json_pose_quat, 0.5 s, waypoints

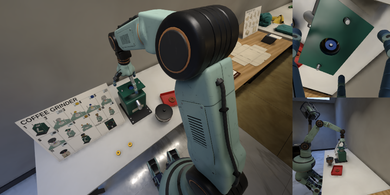R 505 112 988, 0 0 -100, 97 26 0, 142, tips 0 -86 145, 70 41 146, -66 39 147. Base. Head -22 53. Camera 44 182 1452, 55 -22 -80, -37 -93 0
{"arm": {"position": [0.505, 0.112, 0.988], "rotation": [0.002, 0.608, 0.794, -0.001], "gripper": 0.142, "thumb": [0.000, -0.086, 0.145], "index": [0.070, 0.041, 0.146], "middle": [-0.066, 0.039, 0.147]}, "base": [0.000, 0.000, 0.000], "head": [-0.384, 0.930]}

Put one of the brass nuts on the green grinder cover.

{"arm": {"position": [0.503, 0.112, 1.000], "gripper": 0.132, "thumb": [0.000, -0.071, 0.146], "index": [0.061, 0.036, 0.146], "middle": [-0.061, 0.035, 0.146]}}
